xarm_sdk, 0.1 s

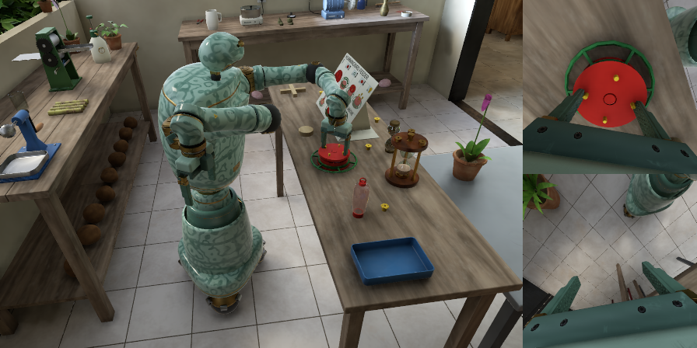R 307 -454 242, 0 0 -100, 0 100 0, 110. L 538 150 66, 0 1 -100, -97 24 0, 89. Base. Camera 807 -1086 845, -36 73 -58, 91 41 -5
right.set_servo_cartesian([307.0, -453.7, 242.1, -180.0, -0.1, 180.0])
right.set_gripper_position(850)
left.set_servo_cartesian([538.5, 150.1, 65.5, 179.8, 0.3, -104.1])
left.set_gripper_position(687)
base.move(0.0, 0.0, 0.0)

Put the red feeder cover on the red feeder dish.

right.set_servo_cartesian([307.0, -453.7, 242.2, -180.0, -0.1, 180.0])
left.set_servo_cartesian([539.0, 150.0, 56.3, 179.9, 0.3, -104.2])
left.set_gripper_position(640)
base.move(-0.1, 0.1, 0.0)
